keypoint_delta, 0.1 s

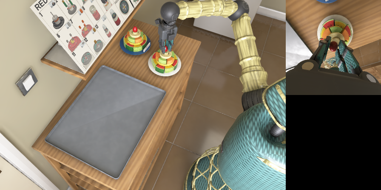R 128 1025 967, 0 100 1, 93 0 37, 25. Camera 2036, 1 84 54, 100 -1 0

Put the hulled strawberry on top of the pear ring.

R504505507505500501497499497
